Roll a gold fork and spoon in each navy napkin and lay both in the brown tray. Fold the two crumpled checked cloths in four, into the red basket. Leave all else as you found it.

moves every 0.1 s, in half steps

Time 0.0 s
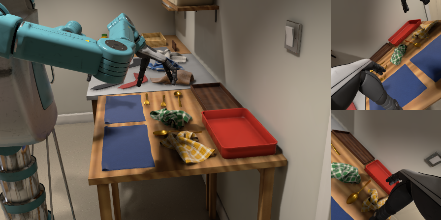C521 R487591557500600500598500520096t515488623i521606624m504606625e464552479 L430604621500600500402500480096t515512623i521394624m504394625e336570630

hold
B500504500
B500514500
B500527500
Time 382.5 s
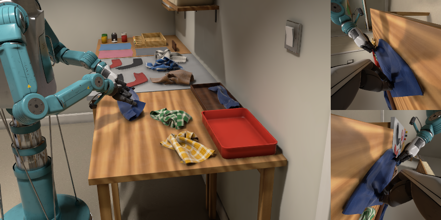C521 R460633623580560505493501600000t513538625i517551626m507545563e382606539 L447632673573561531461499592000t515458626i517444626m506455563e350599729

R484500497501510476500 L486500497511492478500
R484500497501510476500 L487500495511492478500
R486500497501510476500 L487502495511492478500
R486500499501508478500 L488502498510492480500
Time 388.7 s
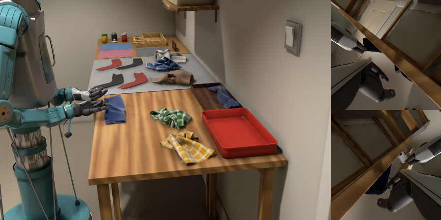C521 R430634616597484482518500598012t515528624i516566625m506544574e350608542 L419633667580485558441500581015t515474625i515432626m506457574e317608703

R494498499m500500501 L494500499
Rt500499500
hold
hold
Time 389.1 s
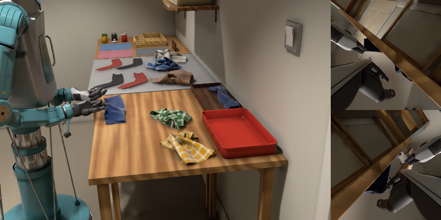C521 R430634616597484482518500598014t515526624i516567625m507544574e350608542 L418633667580484558441500581015t515474625i515432626m506457574e317608703

hold
hold
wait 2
B492500500
B477500500
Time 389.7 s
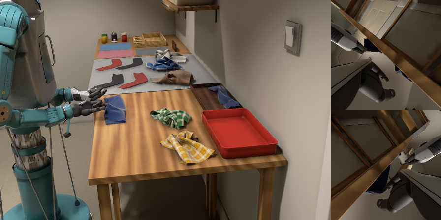C521 R429634616597485482518500598014t515526624i516567625m507544574e349608542 L418633667580485558441500581015t515474625i515432626m506457574e316608702

R494498499 L494498499 B464500500
B458500500
B463500500
B476500501
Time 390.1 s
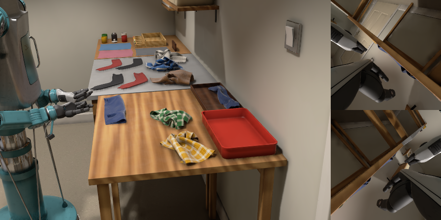C521 R413633612597484482518500598014t515526624i516567625m507544574e332607538 L402633664580484558441500581015t515474625i515432626m506457574e299608699

hold
hold
hold
hold
